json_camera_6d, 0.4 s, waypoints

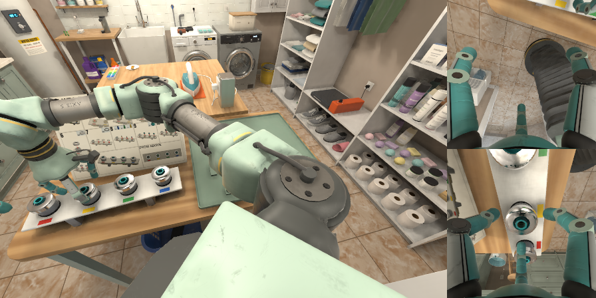R -413 112 505, -1 70 71, -29 68 -67, 77, tips 0 -47 146, 40 23 147, -41 23 146. L -438 154 262, 0 71 71, 51 -61 61, 142, tips 0 82 147, 71 -41 147, -71 -41 147. Base. Head -59 45. Camera 557, 0 -71 -71
{"right": {"position": [-0.413, 0.112, 0.505], "rotation": [0.956, 0.212, -0.201, -0.293, 0.680, -0.673], "gripper": 0.077, "thumb": [0.000, -0.047, 0.146], "index": [0.040, 0.023, 0.147], "middle": [-0.041, 0.023, 0.146]}, "left": {"position": [-0.438, 0.154, 0.262], "rotation": [-0.860, -0.363, 0.359, 0.511, -0.607, 0.609], "gripper": 0.142, "thumb": [0.000, 0.082, 0.147], "index": [0.071, -0.041, 0.147], "middle": [-0.071, -0.041, 0.147]}, "base": [0.000, 0.000, 0.000], "head": [-1.034, 0.785]}

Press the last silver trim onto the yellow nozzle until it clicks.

{"right": {"position": [-0.367, 0.066, 0.438], "rotation": [0.959, 0.202, -0.198, -0.283, 0.678, -0.679], "gripper": 0.080, "thumb": [0.000, -0.048, 0.146], "index": [0.041, 0.024, 0.147], "middle": [-0.042, 0.024, 0.146]}, "left": {"position": [-0.439, 0.154, 0.262], "rotation": [-0.860, -0.364, 0.359, 0.511, -0.607, 0.609], "gripper": 0.142, "thumb": [0.000, 0.082, 0.147], "index": [0.071, -0.041, 0.147], "middle": [-0.071, -0.041, 0.147]}, "base": [0.000, 0.000, 0.000], "head": [-1.027, 0.785]}
